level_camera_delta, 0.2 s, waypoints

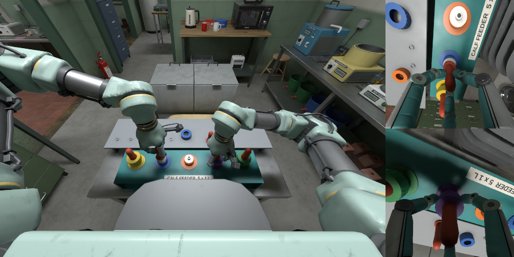R 99 488 249, 0 100 0, -99 0 15, 49, tips 0 -33 146, 28 16 146, -28 16 146. L -131 431 249, 0 100 0, 64 0 -77, 15, tips 0 16 146, 13 -8 146, -14 -8 146. Base. Head 0 50. Camera 620, 0 77 64, 100 0 0

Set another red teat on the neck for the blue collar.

R501500500500503500503t500498500i501501500m498501500 L500512500500500500485t500492496i491507495m510505495 B500500500
